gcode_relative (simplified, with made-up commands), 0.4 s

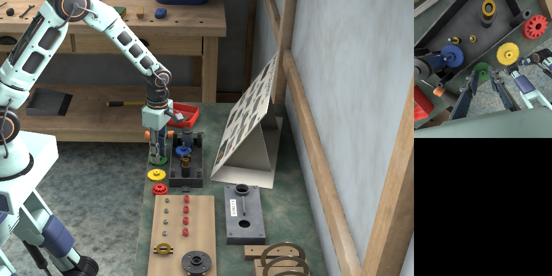R 368 306 30, -1 0 -100, -17 -99 0, 29. Base. Camera 799 -1054 1051, -16 81 -56, 98 22 3

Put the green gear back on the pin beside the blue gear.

G91 G1 X0.0 Y0.0 Z-0.4 A0.0 B0.0 C0.0 S0.1
